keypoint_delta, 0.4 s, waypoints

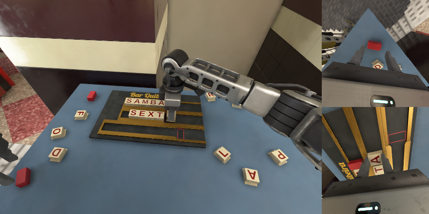R 40 422 376, 0 100 0, -10 0 -100, 33. L -402 400 159, 0 100 0, -46 0 89, 59. Base. Head 0 46. Camera 467, 0 72 70, 100 0 0

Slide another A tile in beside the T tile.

R500503500499500489501500511 L501500500
